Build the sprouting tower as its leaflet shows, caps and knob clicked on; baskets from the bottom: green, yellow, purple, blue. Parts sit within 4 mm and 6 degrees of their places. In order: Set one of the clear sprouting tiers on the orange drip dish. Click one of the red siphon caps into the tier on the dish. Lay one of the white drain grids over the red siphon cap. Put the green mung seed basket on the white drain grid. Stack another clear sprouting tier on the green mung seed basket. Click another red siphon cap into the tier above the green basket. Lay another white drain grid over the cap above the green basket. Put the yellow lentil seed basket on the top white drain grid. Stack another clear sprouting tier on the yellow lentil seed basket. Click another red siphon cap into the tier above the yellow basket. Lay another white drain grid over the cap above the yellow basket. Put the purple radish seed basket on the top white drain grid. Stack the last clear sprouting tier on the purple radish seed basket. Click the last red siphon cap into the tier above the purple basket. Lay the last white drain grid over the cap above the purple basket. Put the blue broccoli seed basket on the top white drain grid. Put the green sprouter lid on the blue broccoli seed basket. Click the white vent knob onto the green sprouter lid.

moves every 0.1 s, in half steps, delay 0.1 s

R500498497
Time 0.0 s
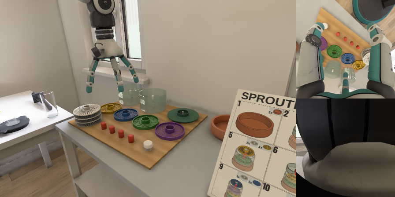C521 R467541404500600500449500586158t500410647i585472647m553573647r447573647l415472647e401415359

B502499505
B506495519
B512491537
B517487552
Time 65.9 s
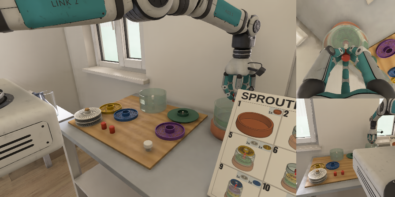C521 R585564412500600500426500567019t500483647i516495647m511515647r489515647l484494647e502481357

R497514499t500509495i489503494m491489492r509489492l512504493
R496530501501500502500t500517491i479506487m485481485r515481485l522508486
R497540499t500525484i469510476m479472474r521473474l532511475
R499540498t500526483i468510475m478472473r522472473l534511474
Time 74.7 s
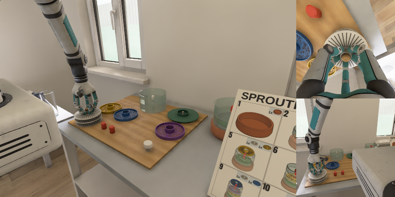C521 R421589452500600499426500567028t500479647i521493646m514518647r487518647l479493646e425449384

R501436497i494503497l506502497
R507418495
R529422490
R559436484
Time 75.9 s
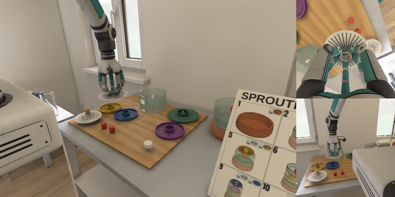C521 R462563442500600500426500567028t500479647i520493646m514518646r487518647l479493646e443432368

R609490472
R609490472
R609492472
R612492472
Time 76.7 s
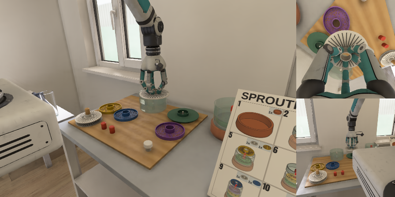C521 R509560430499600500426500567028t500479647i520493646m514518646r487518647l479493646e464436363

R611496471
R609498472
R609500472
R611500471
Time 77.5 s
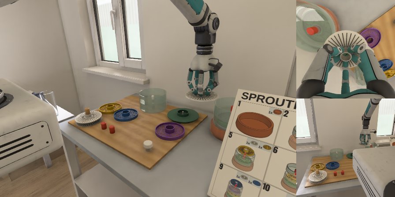C521 R557561419499600500426500567028t500479647i521493646m513518646r487518647l479493646e487453359

R598510474
R591510477
R570512482
R546514486
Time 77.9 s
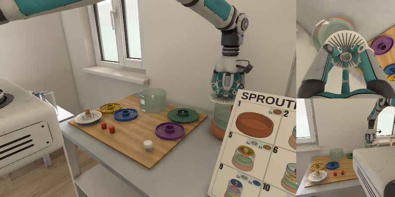C521 R579563414499600500426500567028t500479647i521493646m513518646r487518647l479493646e498472358

R522508493
Rl505501498
R499498498
hold
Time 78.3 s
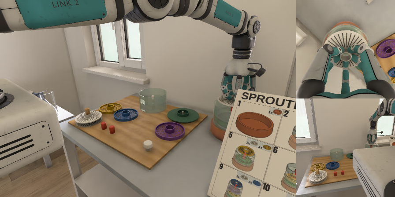C521 R585565412500600500426500567028t500479647i521493646m513518646r487518647l479493646e502482357

hold
R497508499
R497526499
R497544499
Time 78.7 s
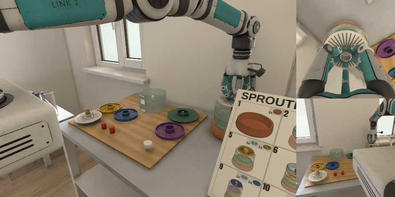C521 R585566412500600500426500567028t500479647i521493646m513518646r487518647l479493646e502482357

R499556498
R499550498
R498534497
R496514498
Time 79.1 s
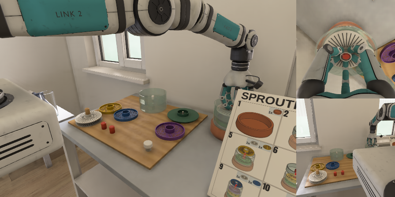C521 R585577412500600500426500567028t500479647i521493646m513518646r487518647l479493646e502490358

R496504498
hold
hold
R498502497t500505498i497501499m496495498r505495497l503501499
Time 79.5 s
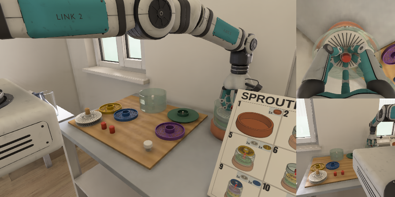C521 R585579412500600500426500567028t500479647i521493646m514519647r487518647l479493646e502491358

Rt500501500i499500500m499499500r501499500l501500500
Rt500499500i501500500m500501500r500501500l499500500
Rr500501500
R496500498t500499500i501500500m500501500r499501500l499500500
Rt500499500i501500500m501501500r499501500l499499500
R498496497t500496500i504499500m502503500r498503500l496499500
R498492497t500490500i507497500m505507500r495507500l493497500
R498480497t500487499i510496500m506509499r494509499l490497500
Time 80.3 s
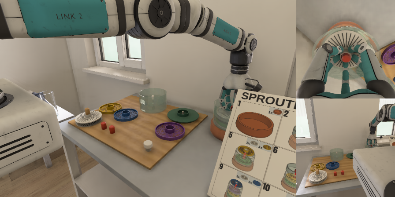C521 R585578412500600500426500567033t500477647i523493646m515520647r485520647l477493646e502491358

R497464499t500490500i510497501m505508500r495508500l490497501
R496440501t500495500i506498500m503504500l494498500
R486424505t500499500r499502500
R460426515t500497500i504499500m502503500r498503500l496499500
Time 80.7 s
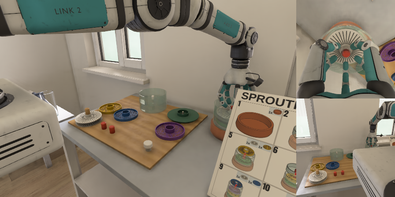C521 R585572413500600500426500567054t500464647i533489647m520529646r480528646l467489647e502485358

R433444529l497499500
R413462540
R405476545r499501500
R401484546
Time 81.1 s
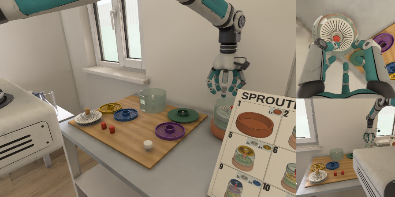C521 R573559418500600500426500567060t500462647i536488646m522531646r478531646l464488646e495466360

R401492546
R401496546
R401500546
R401502546
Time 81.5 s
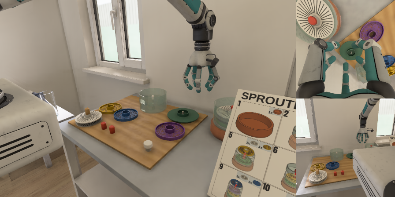C521 R552558429501600500426501567061t500461647i537488647m522531646r478531646l464488646e484454364

R402504545
R402506545
R403508546
R403510547
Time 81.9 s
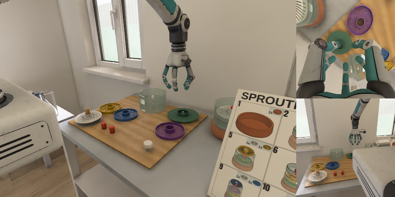C521 R530559439501600500426501567061t500461647i537488647m522531646r478531646l464488646e474449368

R402510545
R404512544
R405514545
R404516544
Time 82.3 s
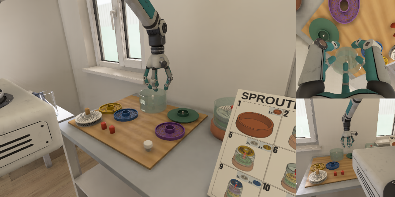C521 R509562450500600500426501567061t500461647i537488647m522531646r478531646l464488646e465447373

R404518544
R404520544
R405520545
R405522545
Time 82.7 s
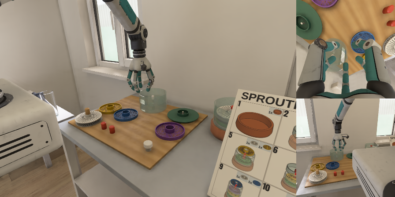C521 R489566460500600499426501567061t500461647i537488647m522531646r478531646l464488646e456450379

R404524544
R406526543
R408528543
R408534543
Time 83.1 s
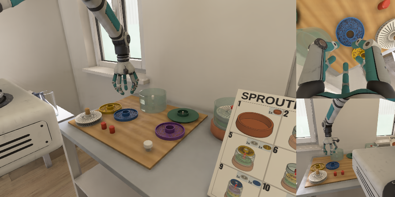C521 R468572470500600499426501567061t500461647i537488647m522531646r478531646l464488646e447456386

R410538542
R417544537
R429548531
R455542519
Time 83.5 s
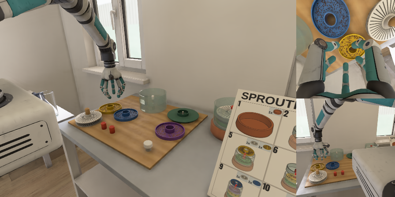C521 R449580480500600499426501567061t500461647i537488647m522531646r478531646l464488646e438467392

R478532507
R494516502
hold
hold
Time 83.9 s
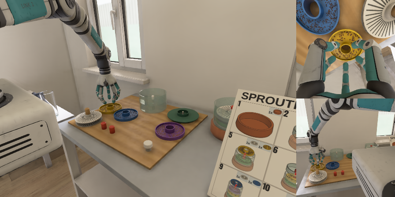C521 R443588483500600499426501567061t500461647i537488647m522531646r478531646l464488646e435474395

hold
R499508496t500503500i497501500m499497500r502497500l503501500
R498520494t500502500i498501500m499498500r501498500l502501500
R498536494t500505498i493502498m496494498r504494498l507502498
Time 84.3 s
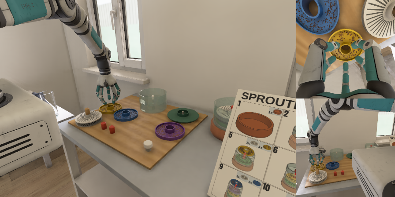C521 R443590483500600500426500567059t500463647i536489647m522530646r478530646l465489646e435474395

R499544496t500502500i498500500m499499500r501499500l502500500
R501540497t500505500i496501500m498497500r502497500l504501500
R500524500t500507501i494502501m497496501r503495501l505502501
R501510497t500510501i491503501m494493501r506492501l509503501
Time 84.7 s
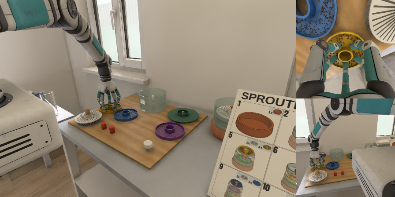C521 R442598483500600499426500567051t500467646i532490646m520527646r480527646l469490646e435481396

Rt500511500i489504500m493491500r507491500l510504500
Rt500505500i495502500m494491500r504494500l507502500
Ri498501499m499498499r502497499l502501499
R499498496t500507497i492502496m496494496r505492496l508502496
R501484497t500511495i487504493m492490493r509488493l514504493
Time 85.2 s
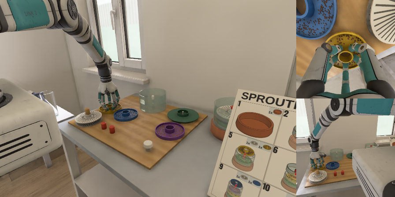C521 R442599483500600500426500567038t500474648i525492648m516522648r484522648l474492648e436481396

R502464496t500513493i484505492m490487492r511485491l517505491
R515432490
R531412481t500512494
R550404473r510486492
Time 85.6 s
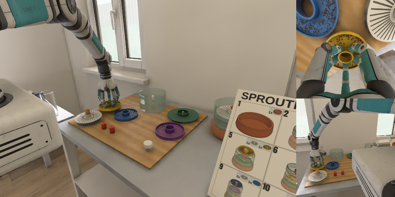C521 R444592482500600500426500567036t500475647i524492646m516521647r485522647l475492647e436475395

R566414465
R580428458
R588438455
R593448451
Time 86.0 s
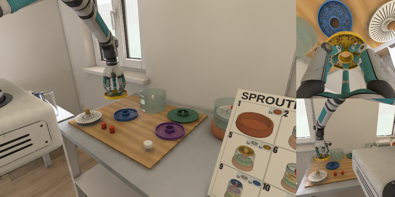C521 R457574476500600500426500567036t500475647i524492646m516521647r485522647l475492647e442459389

R595454452
R599462450
R599466450
R599472447
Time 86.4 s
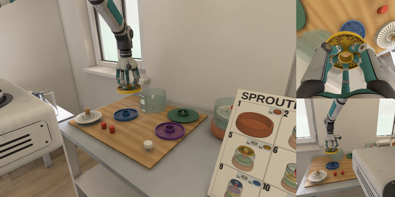C521 R477565466500600500426500567036t500475647i524492646m516521647r485522647l475492647e451450381

R599476447
R600478448
R600480448i486505493m489488493l516503493
R602484447
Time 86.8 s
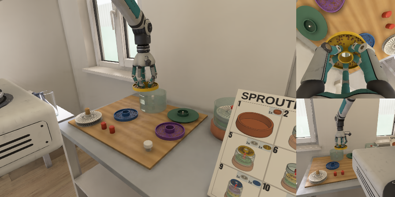C521 R499560455500600500426500567036t500475647i524492646m516521647r485522647l475492647e460446375

R602486447
R602490447
R602492447
R602494447
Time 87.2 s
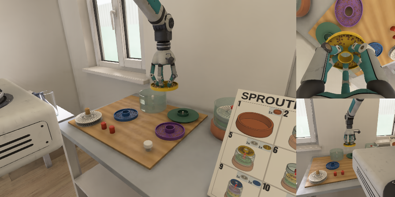C521 R521557444500600500426500567036t500475647i524492646m515521647r484521647l475492647e470446369

R602494447
R604496446
R603500445
R601504446
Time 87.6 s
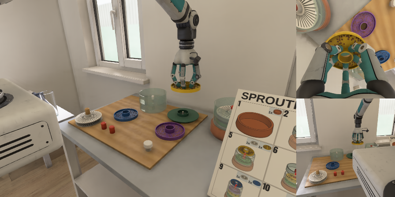C521 R543556433500600500426500567036t500475647i524492646m515521647r484521647l475492647e480451365

R600506448r510485491l516504492
R600508448
R600512448
R596518449
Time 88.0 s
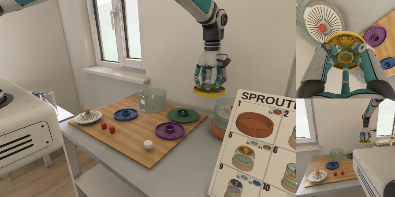C521 R565558422500600500426500567036t500475647i524492646m515521647r484521647l475492647e491461361

R587524453
R562524467
R534522482
R512512492
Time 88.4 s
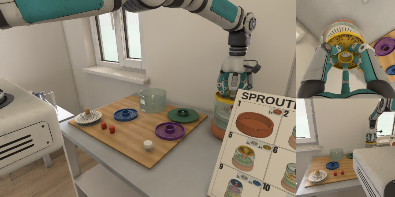C521 R583563413499600500426500567036t500475647i524492646m515521647r484521647l475492647e501478357

hold
hold
hold
hold
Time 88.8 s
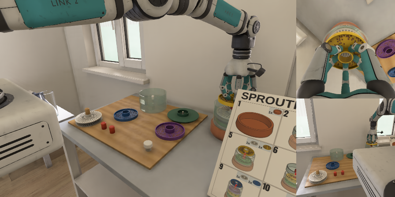C521 R585565412500600500426500567036t500475647i524492646m515521647r484521647l475492647e501481357

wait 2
R494498499
hold
Ri486504494m489489492r511485491
hold
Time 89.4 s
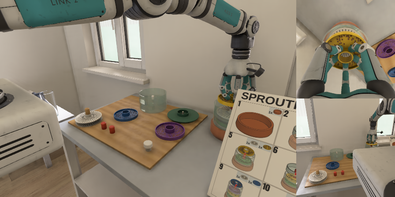C521 R585565412500600500426500567036t500475647i524492646m515521647r484521647l475492647e501480357

hold
R501508497
R502520496503500501500
R501534497
R499540498
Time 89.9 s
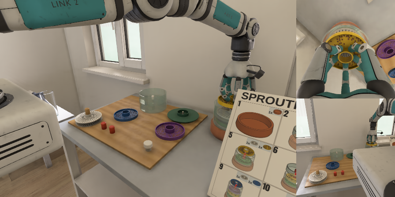C521 R585567412500600500426500567036t500475647i523492647m515521646r484521647l475492647e502482357

R499536498
R499526498
R498518497
R498514497
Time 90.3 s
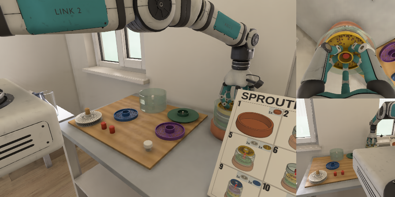C521 R585575412500600501426499567036t500475647i523492647m515521646r484521647l475492647e502488357

R498508497
hold
hold
R496502498t500506498i493502497m494494497r506492496l508502497
Rt500501500i499500500m500499500r500499500l501500500
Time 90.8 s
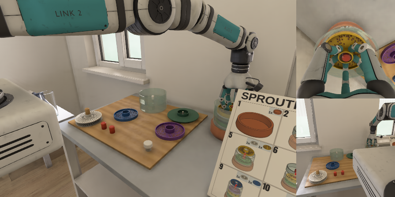C521 R585577412500600501426499567036t500475647i523492647m515521646r484521647l475492647e502489357

Rt500499500i501500500m500501500r500501500l499500500
R496502498m500501500r500501500
R496500498t500499500i501500500m500501500r500501500
Rt500499500i501500500m501501500r499501500l499500500
R496496498t500495500i505498500m503504500r497504500l496498500
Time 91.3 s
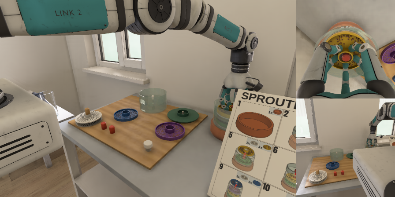C521 R585577412500600501426499567040t500473647i525492647m516523647r483523647l473492647e502488357

R496492498t500490499i510497499m505507499r495507499l491497499
R499480498t500488499i512496499m507508499r494509499l489496499
R497464499t500490500i510497500m506508500
R494444502t500495500m504504500l495498500
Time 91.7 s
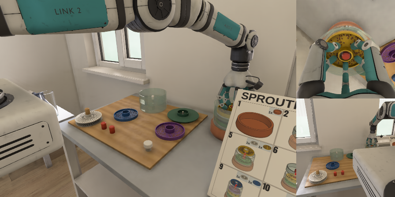C521 R585575412500600501426499567058t500463646i535489646m521530646r478530646l465489646e502487357

R486430507m501502500
R464434525t500497500i504499500m502503500r498503500l496499500
R439450546t500493500i507498500m504506500r496506500l493498500
R424466559t500490500i509497500m506508500r494508500l491497500
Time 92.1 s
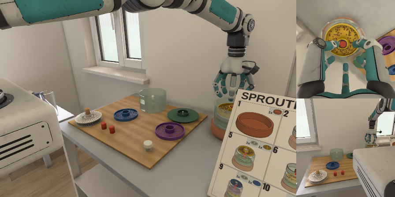C521 R580562416500600501426499567067t500458646i540487646m524534646r476534646l460487646e500476358

R419478565t500489500i511496500m507509500r493509500l489497500
R415488567t500489500i511496500m507509500r493509500l489496500
R415494567t500489500i511496500m507510500r493510500l488496500
R415498567t500489500i511496500m507510500r493510500l489496500
